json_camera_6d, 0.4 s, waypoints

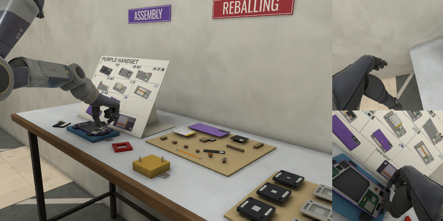R -210 54 955, 8 93 35, 61 -33 72, 4, tips 18 33 106, 18 59 108, 6 45 63, -10 43 56, -22 42 51. L -608 -434 1195, -1 97 25, -40 22 -89, 96, tips 15 12 123, 21 -106 124, 4 -106 125, -13 -107 122, -28 -104 102. Base. Camera 335, 1 -97 -25
{"right": {"position": [-0.210, 0.054, 0.955], "rotation": [-0.789, -0.156, 0.594, 0.609, -0.329, 0.722], "gripper": 0.004, "thumb": [0.018, 0.033, 0.106], "index": [0.018, 0.059, 0.108], "middle": [0.006, 0.045, 0.063], "ring": [-0.010, 0.043, 0.056], "little": [-0.022, 0.042, 0.051]}, "left": {"position": [-0.608, -0.434, 1.195], "rotation": [0.917, 0.109, -0.384, -0.399, 0.224, -0.889], "gripper": 0.096, "thumb": [0.015, 0.012, 0.123], "index": [0.021, -0.106, 0.124], "middle": [0.004, -0.106, 0.125], "ring": [-0.013, -0.107, 0.122], "little": [-0.028, -0.104, 0.102]}, "base": [0.000, 0.000, 0.000]}

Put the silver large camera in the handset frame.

{"right": {"position": [-0.211, 0.060, 0.958], "rotation": [-0.795, -0.156, 0.586, 0.601, -0.329, 0.728], "gripper": 0.000, "thumb": [0.019, 0.037, 0.104], "index": [0.019, 0.053, 0.106], "middle": [0.006, 0.045, 0.063], "ring": [-0.011, 0.042, 0.057], "little": [-0.022, 0.042, 0.050]}, "left": {"position": [-0.608, -0.434, 1.195], "rotation": [0.917, 0.109, -0.384, -0.399, 0.225, -0.889], "gripper": 0.096, "thumb": [0.015, 0.012, 0.123], "index": [0.021, -0.106, 0.124], "middle": [0.004, -0.106, 0.125], "ring": [-0.013, -0.107, 0.122], "little": [-0.028, -0.104, 0.102]}, "base": [0.000, 0.000, 0.000]}
